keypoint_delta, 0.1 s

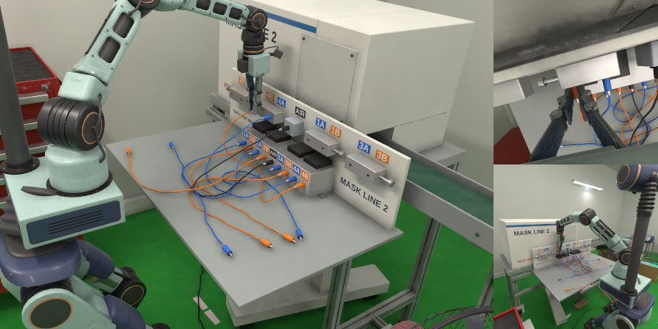R 51 541 1386, 8 100 5, 55 0 -84, 12. Base. Camera 696, 2 48 88, 100 -5 0

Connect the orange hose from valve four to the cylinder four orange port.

R497500497489500515509500485 B500500500
